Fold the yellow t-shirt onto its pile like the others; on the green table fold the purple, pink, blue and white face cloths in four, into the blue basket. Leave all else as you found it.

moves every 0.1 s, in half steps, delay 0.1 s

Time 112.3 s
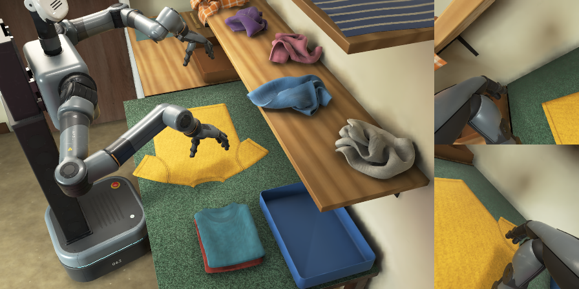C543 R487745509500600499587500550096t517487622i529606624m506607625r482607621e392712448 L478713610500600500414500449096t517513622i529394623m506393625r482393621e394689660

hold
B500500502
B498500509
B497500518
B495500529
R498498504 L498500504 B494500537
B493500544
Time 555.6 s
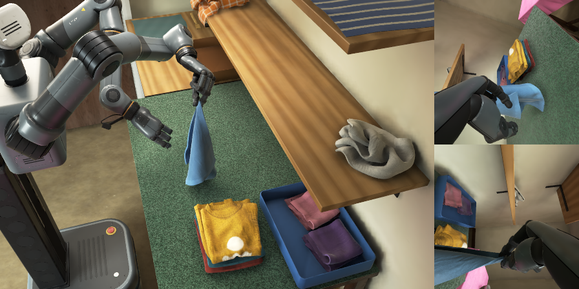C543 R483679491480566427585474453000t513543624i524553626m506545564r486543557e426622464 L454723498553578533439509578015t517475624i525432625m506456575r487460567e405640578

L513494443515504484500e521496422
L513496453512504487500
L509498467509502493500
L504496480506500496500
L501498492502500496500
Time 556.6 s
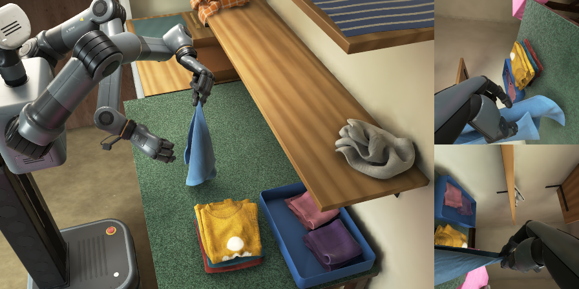C543 R483679491480566427585474453000t513543624i524553626m506545564r486543557e426622464 L458721482564564542441505581015t517475624i525432625m506456575r487460567e411639557

L506498502503498497500
L507498503507498494500
L509498506509498493500
L510498506509498495500
L510500506509498495500
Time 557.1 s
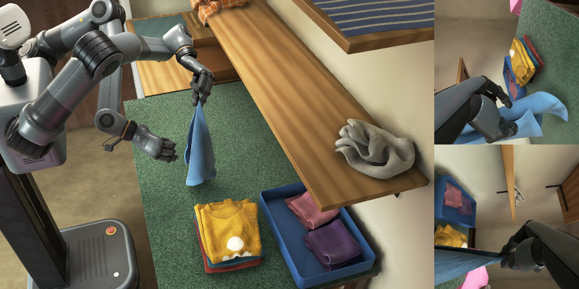C543 R483679491480566427585474453000t513543624i524553626m506545564r486543557e426622464 L460720483566559547440503580015t517475624i525432625m506456575r487460567e411639554

L511500509509498493500
L513500510507498492500
L513500510507498494500
L513502512507498492500
L514504514507498492500e498496488
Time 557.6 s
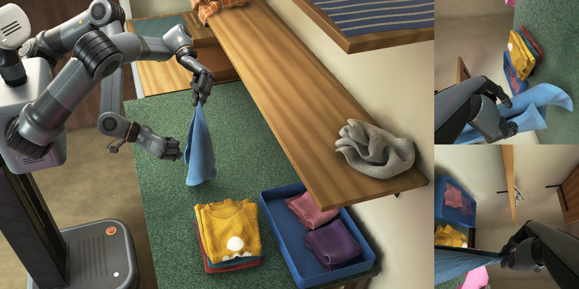C543 R483679491480566427585474453000t513543624i524553626m506545564r486543557e426622464 L464720486568552552439501579015t517475624i525432625m506456575r487460567e411638552

L513504516507500492500
L514506519507500492500
L517508518
L517510518
L512508513
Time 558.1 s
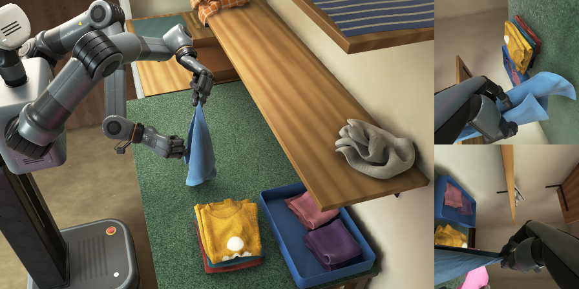C543 R483679491480566427584474453000t513543624i524553626m506545564r486543557e426622464 L468721490571544556438500579015t517475624i525432625m506456575r487460567e411639550

L507508509
hold
hold
hold
hold
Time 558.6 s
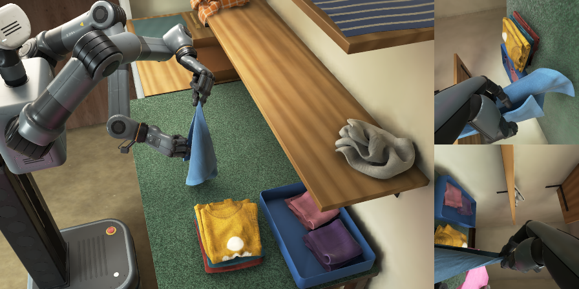C543 R483679491480566427584474453000t513543624i524553626m506545564r486543557e426622464 L470723493571544556438500579015t517475624i525432625m506456575r487460567e412640552

hold
hold
hold
hold
hold
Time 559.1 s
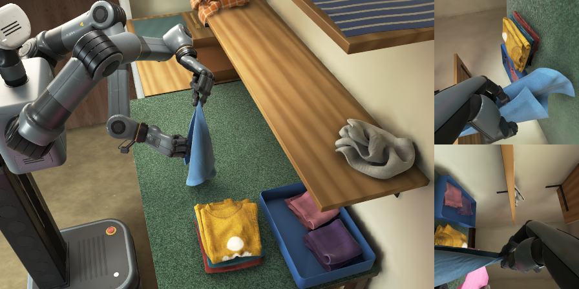C543 R483679491480566427584474453000t513543624i524553626m506545564r486543557e426622464 L470723493571544556438500579015t517475624i525432625m506456575r487460567e412640552

hold
hold
hold
hold
hold
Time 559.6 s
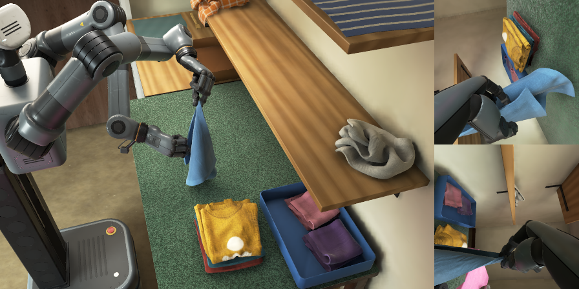C543 R483679491480566427585474453000t513543624i524553626m506545564r486543557e426622464 L470723493571544556438500579015t517475624i525432625m506456575r487460567e412640552

hold
hold
hold
hold
hold
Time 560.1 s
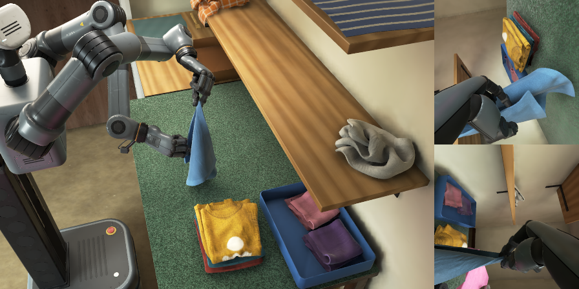C543 R483679491480566427585474453000t513543624i524553626m506545564r486543557e426622464 L470723493571544556438500579015t517475624i525432625m506456575r487460567e412640552

hold
hold
hold
hold
hold
hold
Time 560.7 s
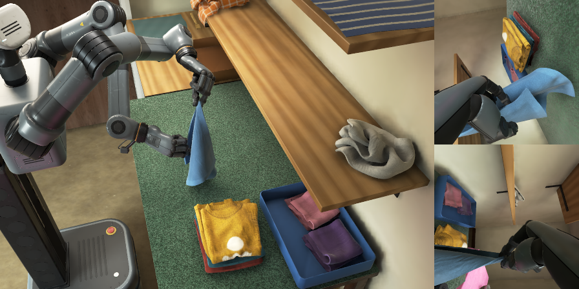C543 R483679491480566427585474453000t513543624i524553626m506545564r486543557e426622464 L470723493571544556438500579015t517475624i525432625m506456575r487460567e412640552

hold
L500508500
L498514499
L498520499
L498524499
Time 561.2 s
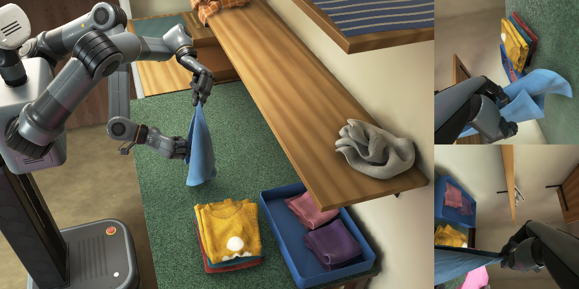C543 R483679491480566427585474453000t513543624i524553626m506545564r486543557e426622464 L470725492571544556438500579015t517475624i525432625m506456575r487460567e412641551

L498526499
L498524499e505512487
L498520499
L499516497
L498510499
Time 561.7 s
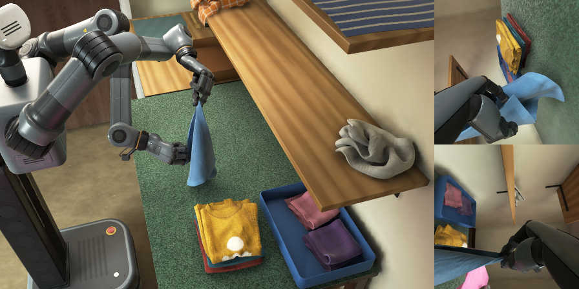C543 R483679491480566427584474453000t513543624i524553626m506545564r486543557e426622464 L469731492571544556438500579015t517475624i525432625m506456575r487460567e414645549

hold
hold
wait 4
L501500498t500495500i500504500
L503500497t500494500i500505500
L503502497t500494500i500505500
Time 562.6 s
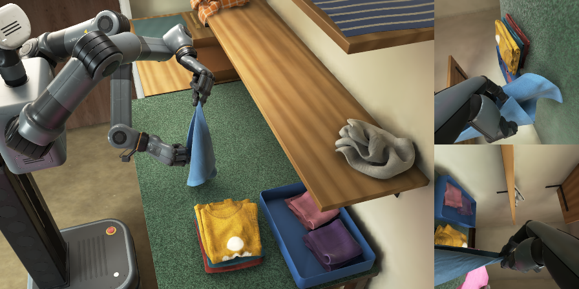C543 R483679491480566427585474453000t513543624i524553626m506545564r486543557e426622464 L469732492571544556438500579012t517473624i525434625m506456575r487460567e414646548

L502502496t500495500i500505500
L502502496t500495500i500505500
L502500496t500495500i500505500
L502502494t500495500i500505500
Lt500495500i500505500
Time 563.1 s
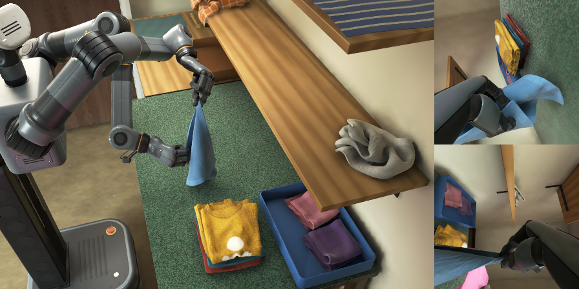C543 R483679491480566427585474453000t513543624i524553626m506545564r486543557e426622464 L470732491571544556438500579000t517465624i525442625m506456575r487460567e415647548

L501500498t500495500i500506500
Lt500495500i500506500
Lt500494500i500507499
Lt500492499i499508498
L500500500t500492498
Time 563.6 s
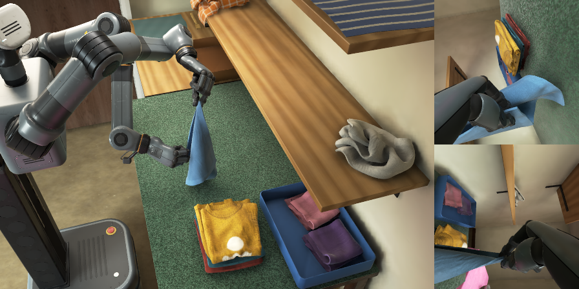C543 R483679491480566427585474453000t513543624i524553626m506545564r486543557e426622464 L470733491571544556438500579000t517462625i524446626m506456575r487460567e415647547

Lt501485495i499514495m500500498r500500498
Lt502480493i498520492m500500497r500500497
Lt502478492i498521491m500500497
Lm500500497r500500497
Lm500500497r500500497
Lm500500497r500500497
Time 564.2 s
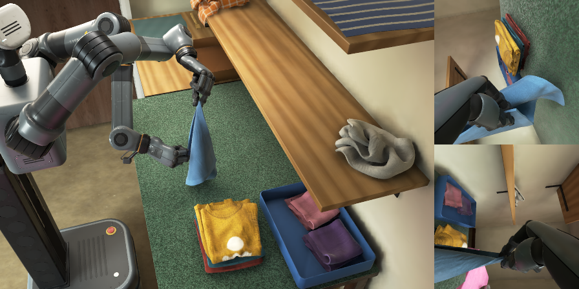C543 R483679491480566427585474453000t513543624i524553626m506545564r486543557e426622464 L470733491571544556438500579000t516461625i524448625m506456571r487460563e415647547

Lm500500497r500500497
Lm500500497r500500497
Lm500500497
L499500497m500500497r500499498e511532531
Lm500500497r500499498e520564556
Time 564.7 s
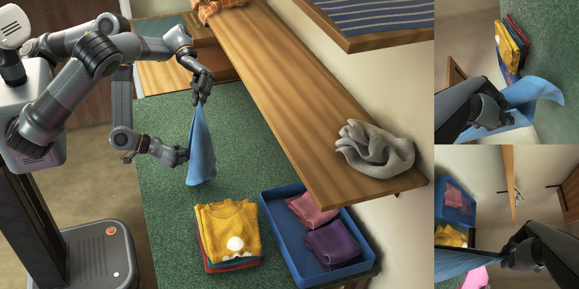C543 R483679491480566427585474453000t513543624i524553626m506545564r486543557e426622464 L470733490571544556438500579000t516461625i524448625m506456566r487460559e415647547

Lm500499498e518576561
L502498501r500499499e512580557
Lm500499499e506588550
Lr500498499e502586544
L498498499498502499500e496588537
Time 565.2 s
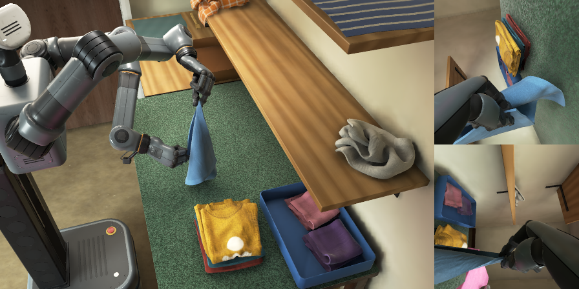C543 R483679491480566427585474453000t513543624i524553626m506545564r486543557e426622463 L471733490570544556438499578000t515461625i524448625m506455563r487458557e419668562

Le488590534
Le483592526
L501498498501500498500e479590515
Le475592509
Le470588505
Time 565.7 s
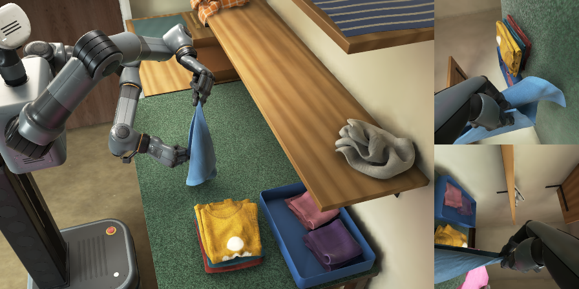C543 R483679491480566427585474453000t513543624i524553626m506545564r486543557e426622464 L470733490571544555438500579000t515461625i524448625m506455563r486457556e415693570

Le464588498
L500498500e460586492
Le456582486
L501498498499500497500e452578480
L501498503e457564483
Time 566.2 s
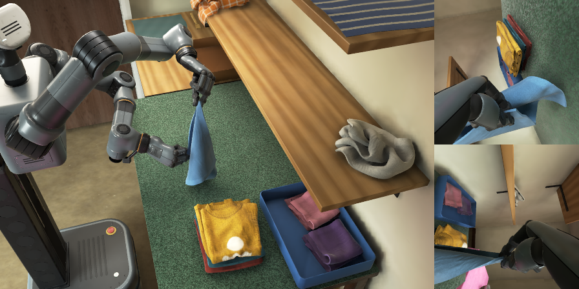C543 R483679491480566427584474453000t513543624i524553626m506545564r486543557e426622464 L470733490571544555439500579000t515461625i524448625m506455563r486457556e405717569

R498502499502498501500e494494500 L497498507500502500500e476534497
R498500499504496500500e486486497 L494498510501504503500
R496500498507494499500e485482494 L492496514500504504500
R496502498509492499500 L491496518498504506500
R496502498511490500500 L489494521497506507500
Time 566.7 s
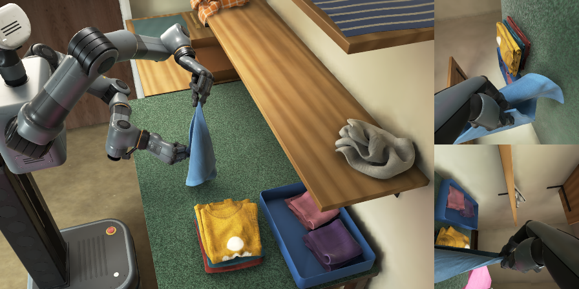C543 R482680491483569430586475456000t513543624i524553626m506545564r486543557e424620463 L469732493571546553441499580000t515461625i524448625m506455563r486457556e398725569

R497502497513488499500 L489492526499508508500
R495502496516486498500e486482464 L488490530499508508500
R494502498518486499500 L485488533500508511500
R493502497518484499500 L484488534499510513500
R493504495520484499500 L486488535497510512500
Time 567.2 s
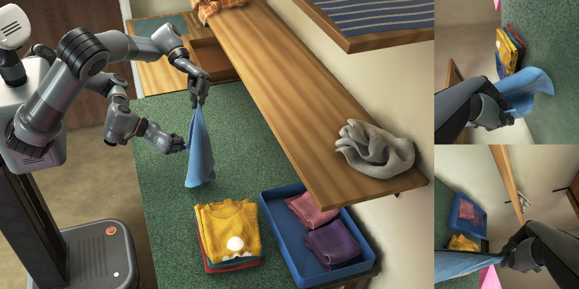C543 R482681490492578438591480463000t513543624i524553626m506545564r486543557e421616454 L466730501571553547447495585000t515461625i524448625m506455563r486457556e395724579

R495506496520484499500 L488488534497510512500
R495506496520482498500e500500442 L491486533499510513500
R495506496520482498500 L492486531499510513500
R496506494520484499500 L492484529502512512500
R496506494518484499500 L492484529502512512500
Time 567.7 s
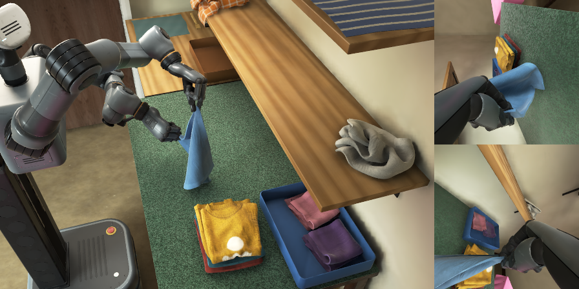C543 R481683490503589454596484476000t513543624i524553626m506545564r486543557e420615439 L463727510568562539457491590000t515461625i524448625m506455563r486457556e390721589

R496506494518484499500 L492484529502512512500
R496506494520484499500 L494484530504512510500
R495506496520484499500 L495482528504510510500
R493506495519484501500 L496482526504510510500
R494508493520484504500 L498480527504512510500
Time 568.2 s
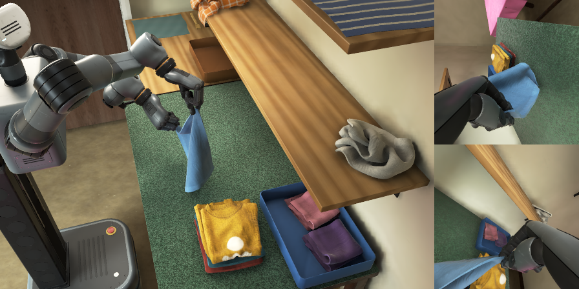C543 R480685489509595471598487488000t513543624i524553626m506545564r486543557e418617424 L461722517566568533469484594000t515461625i524448625m506455563r486457556e387715598

R496508494520484504500 L497478524502512512500
R498508495519486506500 L497480524502512512500
R498510495520486508500 L498480525504512510500
R498510495520486508500 L499478523504512510500
R496510494521486506500 L500478522504510512500
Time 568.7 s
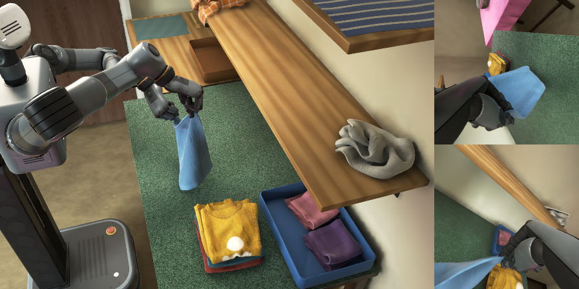C543 R479687488507599492600493501000t513543624i524553626m506545564r486543557e416624409 L460717524562573528482479596000t515461625i524448625m506455563r486457556e386708604

R496510494521484506500 L500478522504510512500
R498510495519484506500 L500474522504510510500
R498510495519486508500 L501474520506510511500
R498510495520486508500 L501474520508510512500
R498512495521486506500 L501472518509510510500
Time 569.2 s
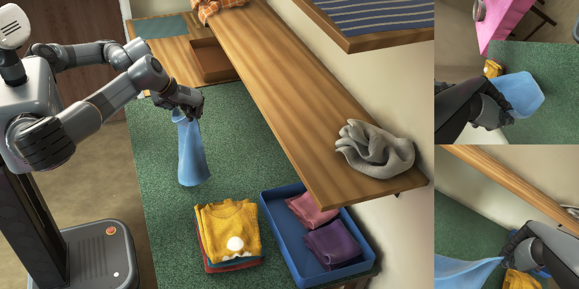C543 R478690487500599511599498514000t513543624i524553625m506545564r486543557e412633397 L460710530557578525495473596000t515461625i524448625m506455563r486457556e387701606

R497512492521486506500 L502468516509508510500
R496510494521486506500 L503468514506508511500
R498512495519486508500 L505470515506510511500
R499512497517488507500 L505472515507508509500
R499510497515488506500 L504474512507506509500e513464499
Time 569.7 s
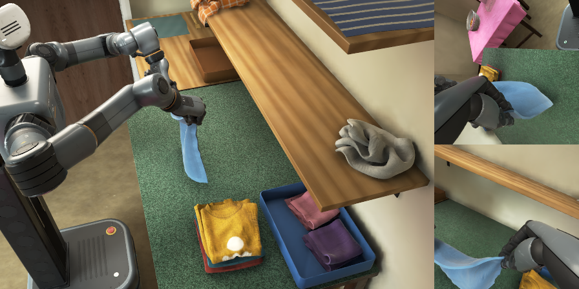C543 R477693486492595529596500527000t513543624i524553625m506545564r486543557e408641389 L460702534551582526507466594000t515461625i524448625m506455563r486457556e391694606

R497508497514490503500 L503476510505506509500e511462500
R498506495512492503500 L503480508504506506500e506476500
R499504497509494504500 L502484505503504503500
R500504500507496503500 L502488505503504503500
R498504499504496502500 L500490504
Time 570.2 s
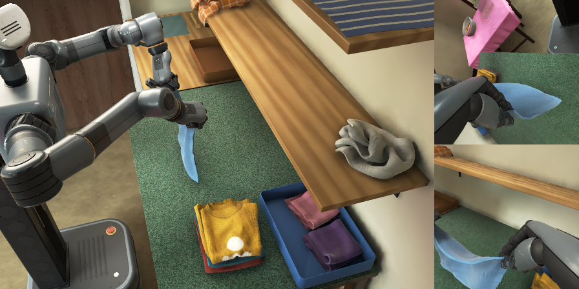C543 R476695486486591538594500535000t513543624i524553625m506545564r486543557e405645386 L461696536548584527513463592000t515461625i524448625m506455563r486457556e394686605

R498502499502498501500
R500498500
L500500500
hold
hold
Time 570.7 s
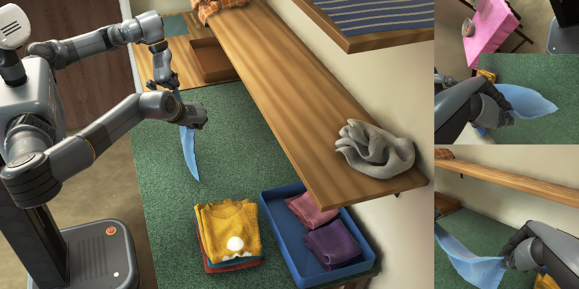C543 R476695486485591540593500536000t513543624i524553625m506545564r486543557e405646386 L461695537547584527514463592000t515461625i524448625m506455563r486457556e395685605

hold
hold
hold
hold
hold
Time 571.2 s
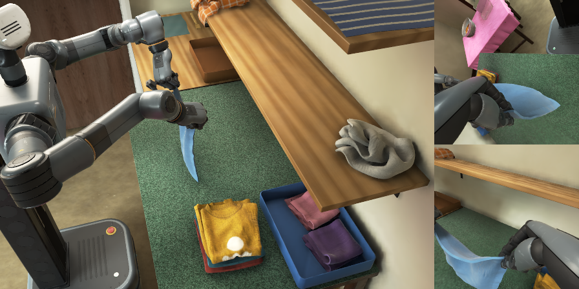C543 R476695486485591540593500536000t513543624i524553625m506545564r486543557e405646386 L461695537547584527514463592000t515461625i524448625m506455563r486457556e395685605

hold
hold
hold
hold
hold
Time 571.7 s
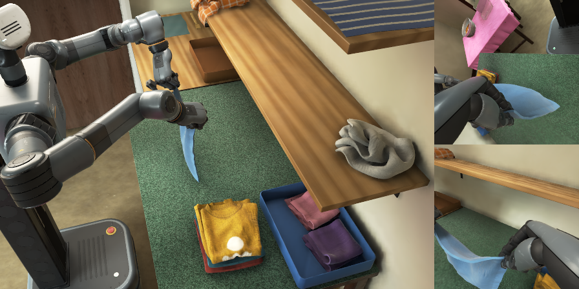C543 R476695486485591540593500536000t513543624i524553625m506545564r486543557e405646386 L461695537547584527514463592000t515461625i524448625m506455563r486457556e395685605

hold
hold
hold
hold
hold
hold
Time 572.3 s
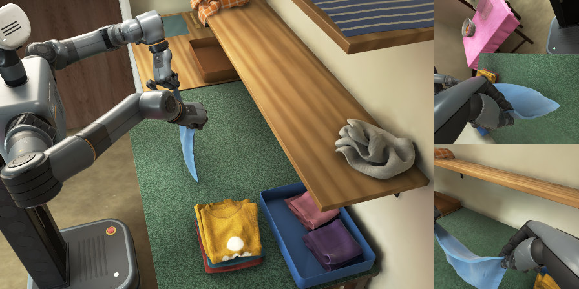C543 R476695486485591540593500536000t513543624i524553625m506545564r486543557e405646386 L461695537547584527514463592000t515461625i524448625m506455563r486457556e395685605

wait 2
R496506498 L496506498
R491512496 L492512499
R488520493 L487520499
R486526492 L483528500
R490536494500498500500 L483538500
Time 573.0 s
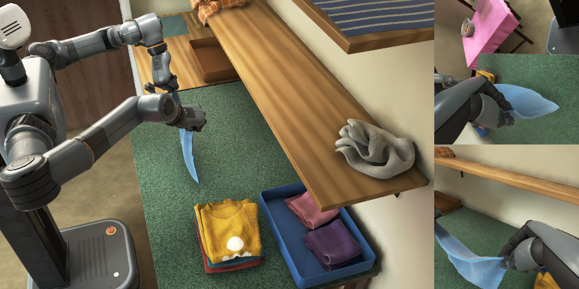C543 R475698485485591540593500536000t513543624i524553625m506545564r486543557e404647384 L459698537547584527514463592000t515461625i524448625m506455563r486457556e393687606

R497544497 L488544502
R511546500500498500500 L501548503
R524544505500498500500 L511548505
R533540509500498500500 L524544505
R536536512500496500500e538496522 L533540509
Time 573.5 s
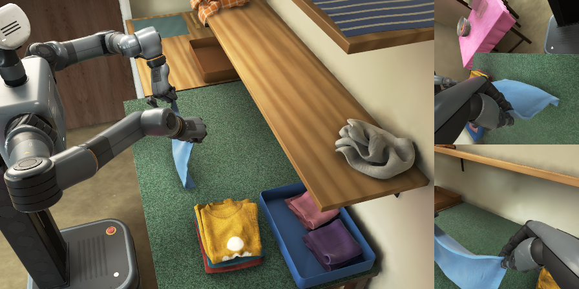C543 R476709484484591539593500537000t513543624i524553625m506545564r486543557e407648385 L458710537547584527514463592000t515461625i524448625m506455563r486457556e389693608

R539532511 L537536511
R539532511 L539534511
R539530511501498498500 L539532510500500500500
R537532511 L539534511
R537534511500498500500 L539534511
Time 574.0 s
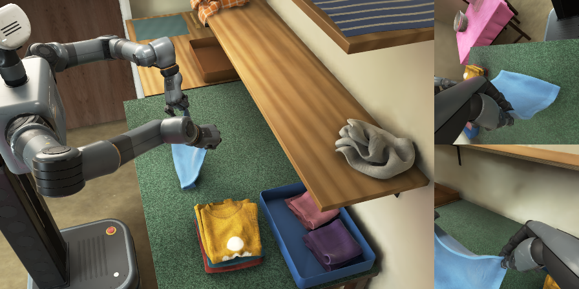C543 R486719488483591539592500540000t513543624i524553625m506545564r486543557e417647393 L468720540547584527514463592000t515461625i524448625m506455563r486457556e391696605

R537536509498496499500 L537536511498498499500
R535536510 L535536510496498500500
R535534510499496497500 L535538510496498500500
R535534510497496497500 L535538510496498500500
R535536510496496498500 L535536510496496498500
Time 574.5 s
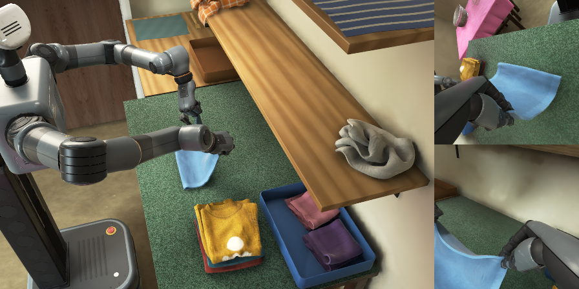C543 R496729491482591537590500543000t513543624i524553625m506545564r486543557e427648401 L478731543546585526513465593000t515461625i524448625m506455563r486457556e393700602

R535534510498496499500 L535534510496496498500
R535532510499498497500e527522524 L532534511497498501500
R529528508497498497500e524524521 L529530508497498501500
R524522505 L524524505498498499500
R517516505498498499500 L517516505496498498500
